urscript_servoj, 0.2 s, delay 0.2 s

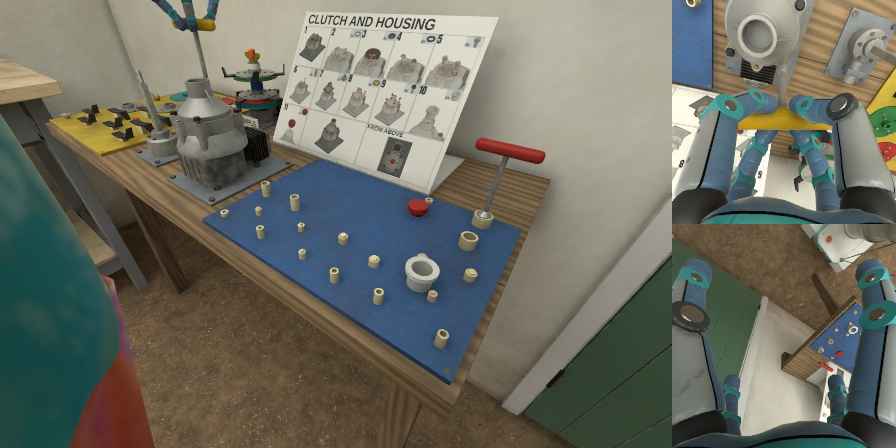R joints 121 70 -78 96 127 -109 -32, 383 -249 1301, 0 0 -100, 0 100 0, 126, tips 0 -73 123, 72 0 123, 0 72 123, -72 0 123. L joints 60 106 -68 82 -73 84 151, 359 652 1058, 0 1 -100, -93 36 1, 18, tips 0 15 122, 16 0 122, 0 -17 122, -16 0 122. Torso joints 482. Base. Head 47 37. Camera 135 64 1089, 54 58 -61, 73 -68 0
servoj([2.1166, 1.2250, -1.3527, 1.6699, 2.2091, -1.9049, -0.5641]) # right
rq_move(0) # right
set_thumb([0.000, -0.073, 0.123]) # right
set_index([0.072, 0.000, 0.123]) # right
set_middle([0.000, 0.072, 0.123]) # right
set_ring([-0.072, 0.000, 0.123]) # right
servoj([1.0497, 1.8421, -1.1785, 1.4311, -1.2806, 1.4667, 2.6283]) # left
rq_move(218) # left
set_thumb([0.000, 0.015, 0.122]) # left
set_index([0.016, 0.000, 0.122]) # left
set_middle([0.000, -0.017, 0.122]) # left
set_ring([-0.016, 0.000, 0.122]) # left
set_torso([0.482])
set_base([0.000, 0.000, 0.0000])
set_head([0.8233, 0.6530])

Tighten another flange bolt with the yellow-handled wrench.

servoj([1.0405, 1.8427, -1.1687, 1.4335, -1.2816, 1.4639, 2.4196]) # left
rq_move(247) # left
set_thumb([-0.002, -0.002, 0.112]) # left
set_index([-0.001, 0.007, 0.112]) # left
set_middle([-0.007, 0.004, 0.110]) # left
set_ring([0.008, 0.006, 0.107]) # left
set_base([0.000, 0.000, 0.0001])
set_head([0.8221, 0.6522])
